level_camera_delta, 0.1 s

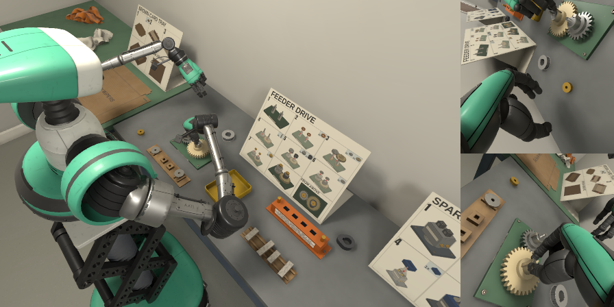R -144 852 831, 6 99 13, -60 -7 79, 0, tips 15 37 124, 16 54 126, 7 45 63, -10 43 56, -22 42 51. L -140 794 1080, 33 90 28, -51 -8 85, 52, tips 15 -13 124, 24 -80 125, 6 -80 126, -10 -40 66, -21 -39 60. Base. Camera 938, 0 75 67, 100 0 0

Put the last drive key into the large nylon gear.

R499505500500500500501t502512496i502488496m500499501r500500500l501499501 L500500500500500500501t500500500i500499500l500500500 B500500500
